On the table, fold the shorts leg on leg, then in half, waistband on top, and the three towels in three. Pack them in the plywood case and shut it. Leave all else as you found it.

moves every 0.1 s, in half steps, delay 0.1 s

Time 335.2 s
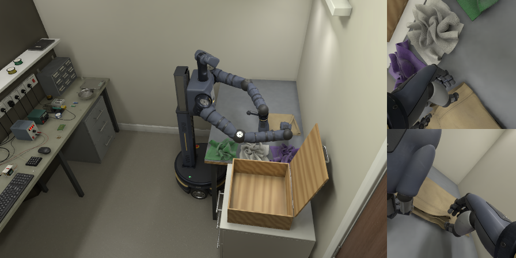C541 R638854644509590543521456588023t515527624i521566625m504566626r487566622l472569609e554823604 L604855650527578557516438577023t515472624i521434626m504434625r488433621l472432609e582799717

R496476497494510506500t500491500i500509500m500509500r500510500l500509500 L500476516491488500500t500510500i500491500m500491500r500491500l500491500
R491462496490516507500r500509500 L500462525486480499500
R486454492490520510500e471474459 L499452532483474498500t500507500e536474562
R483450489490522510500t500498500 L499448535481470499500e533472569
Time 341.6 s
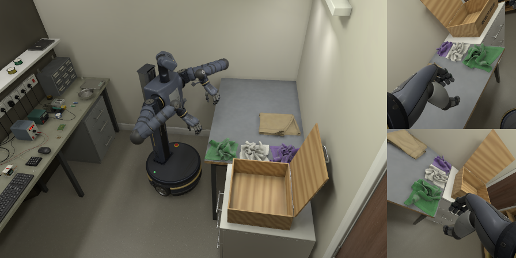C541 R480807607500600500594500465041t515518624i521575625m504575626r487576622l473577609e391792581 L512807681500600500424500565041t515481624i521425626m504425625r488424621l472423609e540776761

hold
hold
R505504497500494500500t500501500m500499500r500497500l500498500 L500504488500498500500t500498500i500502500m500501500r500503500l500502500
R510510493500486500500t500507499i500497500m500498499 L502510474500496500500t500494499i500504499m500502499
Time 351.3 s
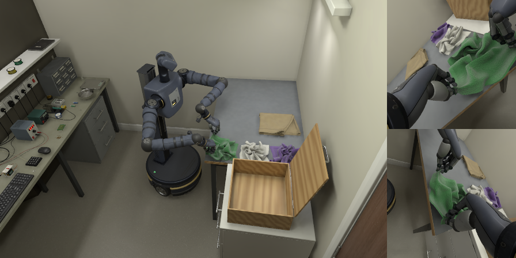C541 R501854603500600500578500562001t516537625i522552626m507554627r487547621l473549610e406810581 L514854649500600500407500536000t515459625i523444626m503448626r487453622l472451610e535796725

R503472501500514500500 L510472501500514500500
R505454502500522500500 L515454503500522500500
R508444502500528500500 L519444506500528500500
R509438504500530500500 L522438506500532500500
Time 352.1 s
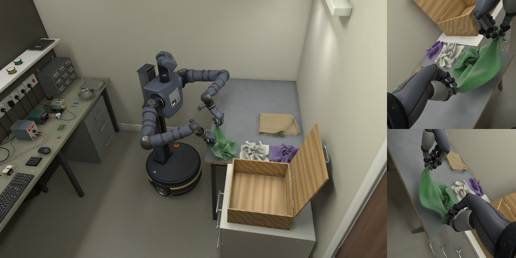C541 R504833604500600500595500531001t515537625i522552626m508554627r487547621l473549610e406802580 L521833651500600500426500567000t515459625i523444626m503448626r487453622l472451610e540785742

R510438515500528500500 L518438520500528500500
R511438517499520498500 L517440523499518498500
R512440523497510495500e522472502 L519440526498508496500e500488521
R513440527496506493500e524470503 L521440530497502495500e499476537
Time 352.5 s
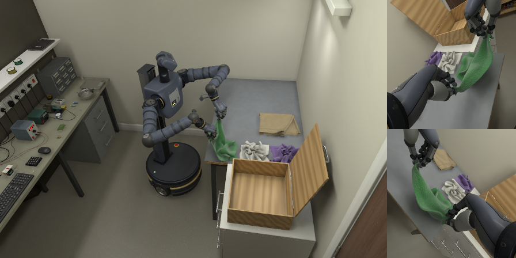C541 R506821607501600500599499514001t515537625i522552626m508555627r487547621l473549610e410798580 L525821655501600499438501578000t515459625i523444626m503448626r487453622l472451610e540781749

R515442533497504495500 L523442533497502495500e496468543
R516442537497504495500 L523442538497502495500
R518440541497506495500 L525442539499502494500
R518440541497506495500 L525440539499502494500
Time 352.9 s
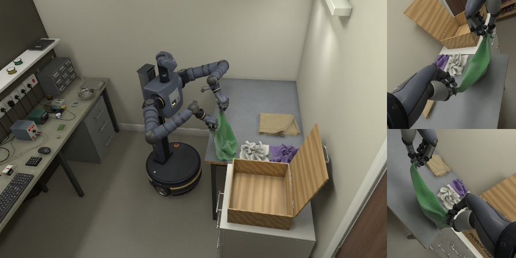C541 R510809614505600497599495510001t515537625i522552626m508555627r487547621l473549610e416792581 L530809662505600497439505579000t515458625i523444626m503448626r487453622l472451610e540776758

R518440541499506494500 L525440537497502495500
R515440540499506494500 L522440536497502495500
R514440538496506493500 L521440534499502494500
R511438533496504493500e529458516 L521438530498504492500
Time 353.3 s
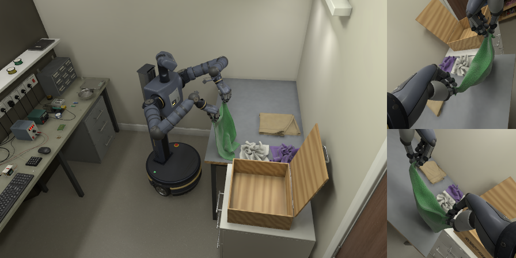C541 R514794624510599495599490505001t515537625i522552626m508555627r487547621l473549610e427784584 L536794671510599495441510580000t515458625i523444626m503448626r487453622l472451610e538772768

R509436529496504493500 L516436525496504493500
R505434527496506493500 L514434522496504493500e489476522
R503434526495506491500 L511434519495506491500
R501432522495506491500 L511432517495506491500
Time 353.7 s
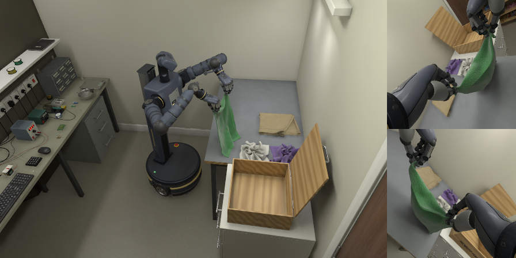C541 R516782629514599492599486502001t514537625i522552626m508555627r487547621l473549610e431777587 L539782675514599493444514582000t515458624i523444626m503448626r487453622l472451610e537769772

R502434520495506491500 L509434516495506491500
R500446516496504493500 L508444511496504493500
R500460512497502495500 L505460509497502495500
R500478504 L502480504
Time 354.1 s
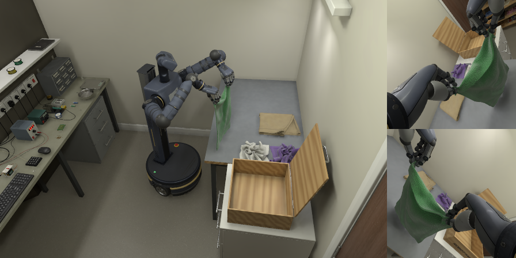C541 R516768633520597488598480499001t514537625i522552626m508555627r487547621l473549610e434769591 L542768679520597489448520583000t515458624i523443626m503448626r487453622l472451610e535765774

hold
hold
hold
hold
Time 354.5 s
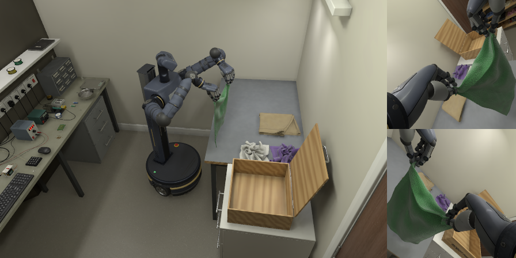C541 R516765634521597488598479499001t514537625i522552626m508555627r487547621l473549610e435768592 L542766679521597488449521583000t516458624i523443626m503448626r487453622l472451610e535764774

R498500501
hold
hold
hold
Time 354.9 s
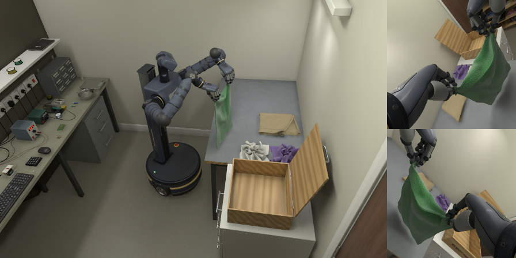C541 R516766634521597488598479499001t514537625i522552626m508555627r487547621l473549610e435768592 L542766679521597488449521583000t515458624i523443626m503448626r487453622l472451610e535764774

hold
hold
hold
hold
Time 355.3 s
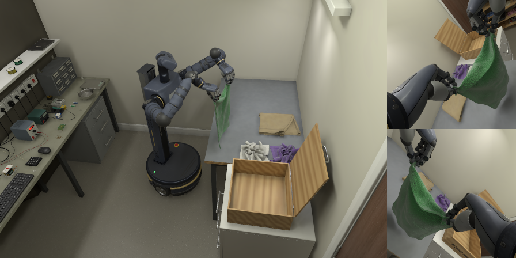C541 R516766634521597488598479499001t514537625i522552626m508555627r487547621l473549610e435768592 L542766679521597488449521583000t516458624i523443626m503448626r487453622l472451610e535764774

hold
hold
hold
hold
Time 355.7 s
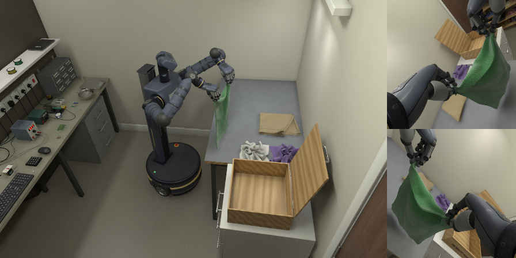C541 R516766634521597488598479499001t514537625i522552626m508555627r487547621l473549610e435768592 L542766679521597488449521583000t516458624i523443626m503448626r487453622l472451610e535764774

hold
hold
hold
hold
